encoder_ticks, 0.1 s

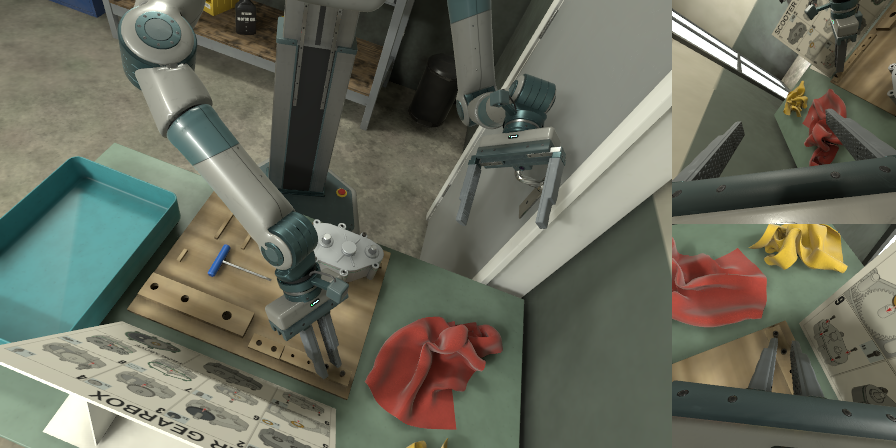R joints 72 10 -102 55 -107 33 18, 829 20 46, 46 35 -82, 61 -79 0, 21. L joints 8 27 4 128 38 -63 132, 643 289 268, 88 -32 -36, -48 -55 -68, 128. Torso joints 814. Base. Camera 1041 -102 757, -58 17 -79, 4 98 18
2869,2160,885,2671,826,2424,2252,21,2136,2354,2091,3506,2479,1326,3547,128,814,0,0,2048

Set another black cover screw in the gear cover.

2865,2158,885,2665,824,2420,2250,21,2136,2354,2091,3507,2479,1326,3547,128,814,0,0,2048
